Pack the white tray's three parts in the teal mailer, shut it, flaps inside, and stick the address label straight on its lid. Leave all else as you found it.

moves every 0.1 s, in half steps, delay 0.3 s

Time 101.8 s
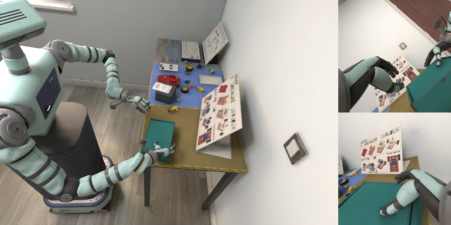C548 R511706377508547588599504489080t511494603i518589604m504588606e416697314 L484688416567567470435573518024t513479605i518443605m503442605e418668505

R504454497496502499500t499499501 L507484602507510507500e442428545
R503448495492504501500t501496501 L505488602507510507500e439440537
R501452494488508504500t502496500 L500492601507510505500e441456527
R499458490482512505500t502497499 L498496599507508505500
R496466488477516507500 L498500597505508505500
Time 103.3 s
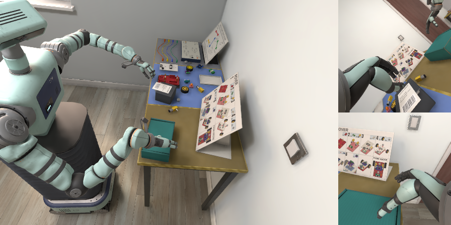C548 R511688370523578558593500463080t513490603i518589604m504589605e425692317 L485683483550580468432559543023t513479605i518443605m503442605e379651527

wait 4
R499498496 L497496496
hold
hold
hold
B497503498
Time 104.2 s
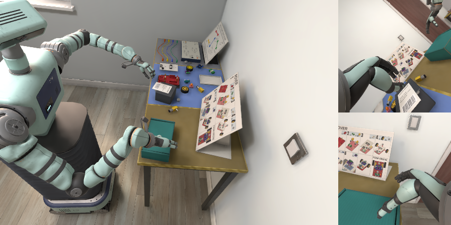C548 R511688370523579557593500463080t513490603i518589604m504589605e425692317 L485683483550580468432560543023t513479605i518443605m503442605e379651527

B489511493
B481520488
R489490506 L489494508500500500500 B478524487
B483518490
hold
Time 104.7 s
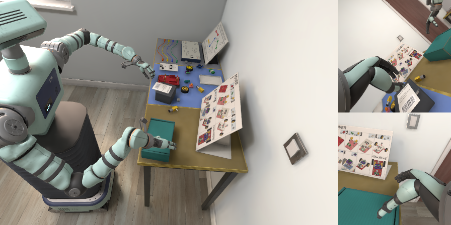C548 R509689369523579557592501462080t513490603i518589604m504589605e423692319 L485683483549581468432559544023t513479605i518443605m503442605e378650529

L510500488
hold
hold
hold
hold
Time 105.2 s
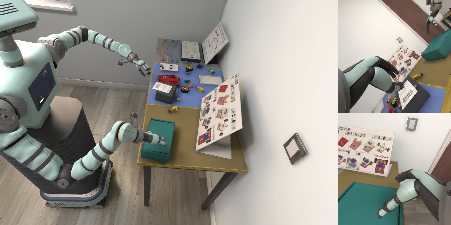C548 R501688373525579556592500460080t513490603i518589604m504589605e413691324 L480683487549581466433559545023t513479605i518443605m503442605e376650535

hold
hold
hold
hold
Rt500505502i500491502m500496500 L503510504497500494500
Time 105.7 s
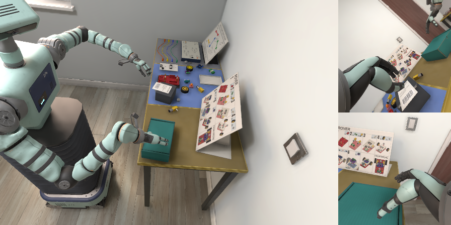C548 R501688373525579556592500460080t513490603i518589604m504589605e413692324 L479683488549581466433559545023t513479605i518443605m503442605e375650535

Rt500506502m500495500 L507526509492500489500
Ri500492501 L514544514490500485500
Rt500504500i500495500m500495500 L521556519487500482500
Rt499503500m500495500 L523560517487500480500
Rt499503500i500496500m500495500 L522556511489500481500
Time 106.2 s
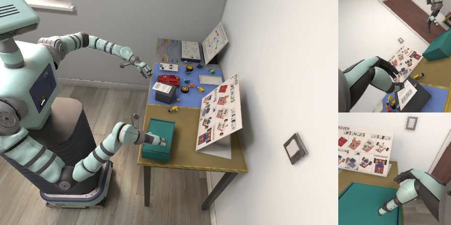C548 R501688373525579556592500460078t513494605i518582605m504586605e413692324 L481686488552578464436563544023t513479605i518443605m503442605e375658533

Rt500503500i500496500m500495500 L519548503494498489500
Rt500503500i500496500m500495500 L516538496497498496500
Rt500503500i500496500m500495500 L519520491500500498500
Rt500503500i500496500m500495500 L523506491
Ri500496500m500495500 L523500491
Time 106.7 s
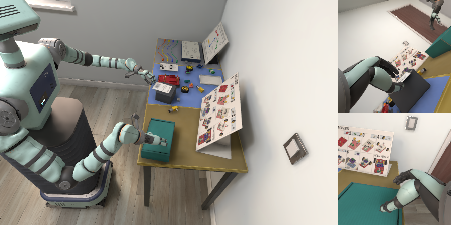C548 R501688373525579556592500460064t513500605i518575605m504578605e414692324 L488703492563565457447576536023t513479605i518443605m503442605e377684518

Rt500502500i500496500m500495500 L519498491
Rt500502500i500495500m500495500
Rt500502500i500495500m500495500 L499494496
Rt500503500i500495500m500495500
Ri500495500m500495500
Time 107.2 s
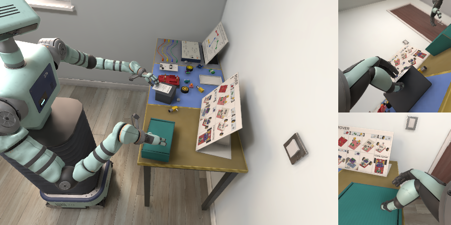C548 R501688373525579556592500460054t513503605i518569605m504571605e413692324 L494705490563564456447577537023t513479605i518443605m503442605e384686515

Rt500502500i500495500m500495500
Rt500503500i500494500m500495500
Ri500494500m500495500 L500496500
Rt500503500i500494500m500495500
Rt500503500i500494500m500495500 L498496500
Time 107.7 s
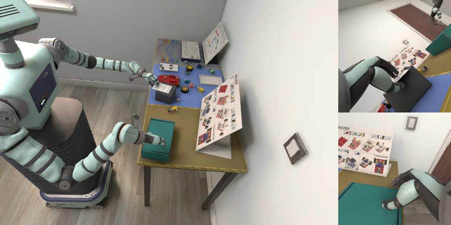C548 R501688373525579556592500460043t513506605i517561606m504563605e413692324 L494705490563564456447577537023t513479605i518443605m503442605e384686515

Rt500504500i500494500m500495500
Rt500505500i500494500m500495500
Rt500506500i500494500m500495500
Rt500507500i500494500m500494500
Rt500507500i500493500m500494500
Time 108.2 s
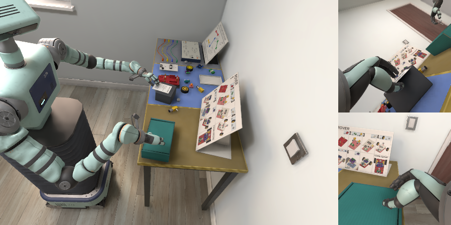C548 R501688373525579556592500460030t513511605i517552606m504556605e413692324 L494705490563564456447577537023t513479605i518443605m503442605e384686515

Rt500507500i500494500m500494500
Rt500508499m500494499
Rt500508499m500494499
Rt500507500m500495500
Rt500505500
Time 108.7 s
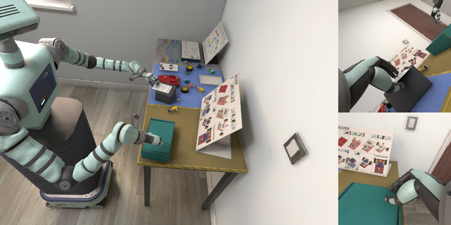C548 R501688373525579556592500460012t513521605i518543606m504547606e413692324 L494705490563564456447577537023t513479605i518443605m503442605e384686515

Rt500505500 Lt500498500m500502500
R499498496t500506500 Lt500495500i500504500m500505500
R505498491t500505500 Lm500505500
R508496487500502500500t500505500 Lt500495500i500504500m500505500
R510496482t500503499i500498499m500500499 Lt500495500i500504500m500505500
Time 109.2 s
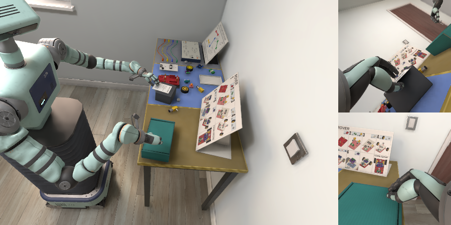C548 R501688373525579556592500460000t513529605i518542605m504542605e413692324 L494705490563564456447577537023t513479605i518443605m503443605e384686515

R510498482t500508497i500494498m500498499 Lt500495500i500504500m500505500
R510498484500502500500t501512495i499491497m500496498 Lt500495500i500504500m500505500
R508496487t500504499i500497499m500499500 Lt500495500i500504500m500505500
R506496489 Lt499495500i500504500m500505500
R503498492 L498498498t500500499i500505500m500501499
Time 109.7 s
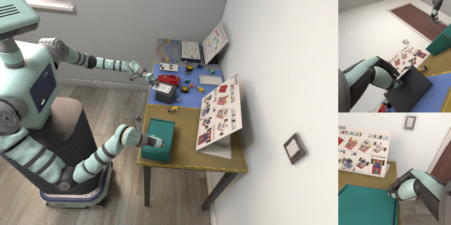C548 R504688370525579556591500459000t513534604i518542605m504541605e414690322 L494705490563564456447577537009t513471605i518449605m503451605e384686515

R503498493i499497499 Lt500501499i500505500
L500490498t500494498i500502499m500504498
L502476498t501485496i499505497m500506498
L501468496500500498500t502478492i499509495m501508497
L501464496497500496500t502480492i499511495m501507497
